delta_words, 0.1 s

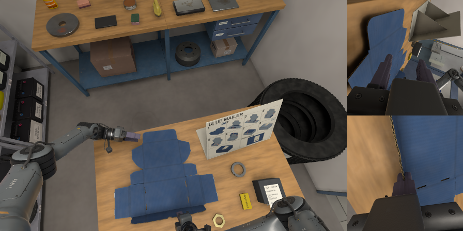R 31 927 -171, -24 94 24, -12 -28 95, 3. L -204 883 209, 93 36 -5, 36 -93 5, 50. Base. Camera 997, 0 93 36, 100 0 0

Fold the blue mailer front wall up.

R right 11 up 20 away 11 tipnear 7 ccw 1 tipleft 7 close 3 L right 0 B500500500
